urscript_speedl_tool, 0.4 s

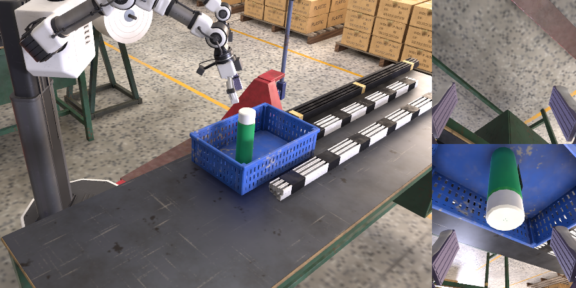R 92 646 1348, 35 94 -5, 16 0 99, 96. L 46 738 1920, 0 100 0, 6 0 100, 96. Camera 1739, 2 53 85, 100 -3 0

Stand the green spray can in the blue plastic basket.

speedl(in_tool([0.005, -0.001, -0.011, 0.00, 0.00, 0.00]), a=5) # right
rq_move(1) # right
speedl(in_tool([-0.001, -0.001, 0.001, 0.00, 0.00, 0.00]), a=5) # left
rq_move(0) # left
